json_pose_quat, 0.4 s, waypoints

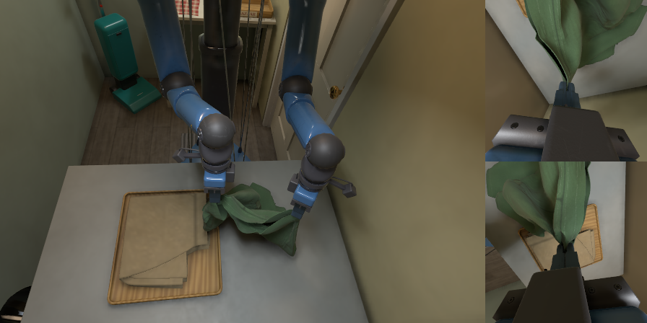R 569 -67 283, 18 0 -98, 98 -12 18, 5. L 631 150 284, 18 -3 -98, -80 57 -16, 3. Base. Camera 898 -102 937, -55 15 -82, 12 99 10
{"right": {"position": [0.569, -0.067, 0.283], "rotation": [0.063, 0.746, 0.659, 0.068], "gripper": 0.005}, "left": {"position": [0.631, 0.150, 0.284], "rotation": [0.075, -0.458, 0.884, -0.054], "gripper": 0.003}, "base": [0.000, 0.000, 0.000]}

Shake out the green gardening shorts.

{"right": {"position": [0.586, -0.072, 0.328], "rotation": [0.107, 0.728, 0.667, 0.117], "gripper": 0.000}, "left": {"position": [0.634, 0.170, 0.328], "rotation": [0.127, -0.529, 0.834, -0.090], "gripper": 0.001}}
